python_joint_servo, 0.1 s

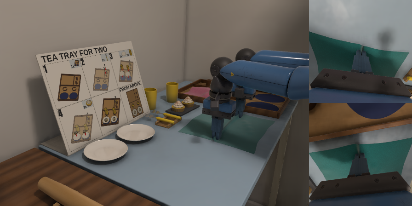R joints -7 -2 94 0 -92 -76, 417 -172 13, 0 0 -100, -99 12 0, 2. L joints -23 8 82 0 -90 -74, 451 59 13, 0 0 -100, 99 -13 0, 2. Torso joints 742. Base. Camera 278 885 411, 42 -85 -33, -90 -44 0
right.servo_j([-0.125, -0.042, 1.647, 0.005, -1.605, -1.326])
right.gripper.move(0.002)
left.servo_j([-0.399, 0.137, 1.439, 0.000, -1.576, -1.298])
left.gripper.move(0.002)
torso.move(0.742)
base.move(0.000, 0.000, 0.000)

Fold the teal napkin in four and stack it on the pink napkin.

right.servo_j([-0.123, -0.043, 1.652, 0.007, -1.612, -1.328])
right.gripper.move(0.000)
left.servo_j([-0.398, 0.137, 1.444, -0.001, -1.586, -1.299])
left.gripper.move(0.000)
